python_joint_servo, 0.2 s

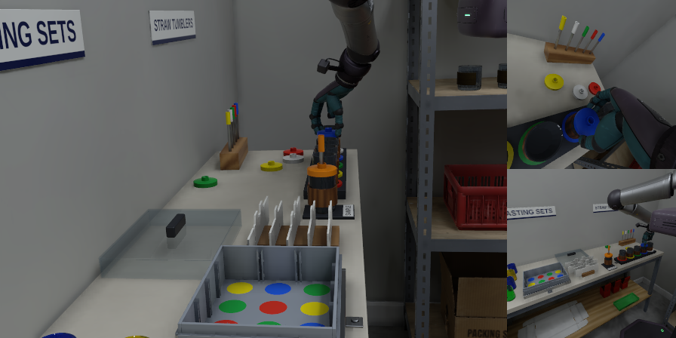R joints -24 102 -59 112 151 49 -69, 431 -242 95, 0 3 -100, 69 -73 -2, 53, tips 14 9 124, 24 78 125, 7 78 125, -11 43 56, -22 42 51. Torso joints 899. Base. Camera 373 1251 385, 16 -95 -25, -99 -16 -5
arm.servo_j([-0.425, 1.772, -1.023, 1.952, 2.643, 0.851, -1.212])
arm.gripper.move(0.053)
arm.move_thumb(0.014, 0.009, 0.124)
arm.move_index(0.024, 0.078, 0.125)
arm.move_middle(0.007, 0.078, 0.125)
arm.move_ring(-0.011, 0.043, 0.056)
arm.move_little(-0.022, 0.042, 0.051)
torso.move(0.899)
base.move(0.000, 0.000, 0.000)

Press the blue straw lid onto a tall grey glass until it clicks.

arm.servo_j([-0.426, 1.753, -1.040, 1.971, 2.620, 0.868, -1.216])
arm.gripper.move(0.067)
arm.move_thumb(0.014, 0.001, 0.124)
arm.move_index(0.024, 0.088, 0.125)
arm.move_middle(0.007, 0.088, 0.125)
arm.move_ring(-0.011, 0.043, 0.058)
arm.move_little(-0.022, 0.042, 0.052)
